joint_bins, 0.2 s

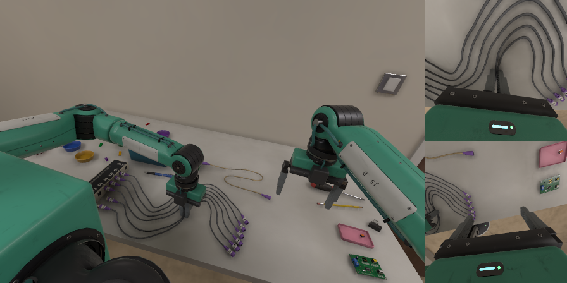R joints 105 81 -88 113 -81 105 -148, 461 -470 987, 0 0 -100, 0 -100 0, 110. L joints 84 -2 -92 96 83 -89 95, 435 -158 812, 1 0 -100, -6 -100 0, 7. Torso joints 517. Base. Camera 15 -333 1346, 84 22 -50, 31 -95 10

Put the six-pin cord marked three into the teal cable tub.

128 128 128 128 128 128 128 255 133 128 134 129 135 123 114 15 128 128 128 128
